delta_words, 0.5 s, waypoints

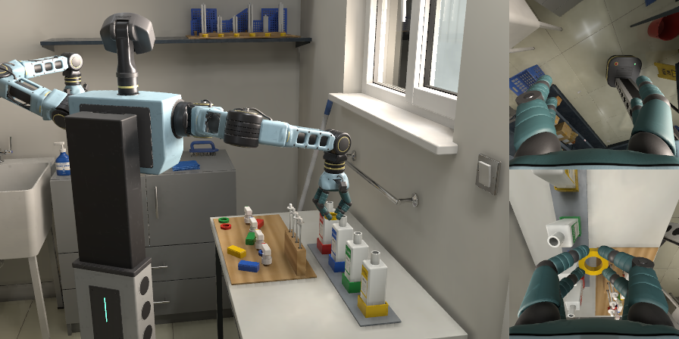R 227 585 1524, -1 100 1, -98 -1 -19, 11, tips 19 -14 128, 19 13 128, -19 20 130, -19 -22 131. L -688 404 2080, 0 100 0, 95 0 -31, 112, tips 19 66 131, 19 -66 131, -19 -66 131, -19 66 131. Base. Camera 840, 0 28 96, 100 0 0

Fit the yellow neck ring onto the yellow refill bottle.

R right 98 down 32 near 126 tipnear 1 close 11t499506498i500487494m500479492r500522491 L right 1 tipaway 0
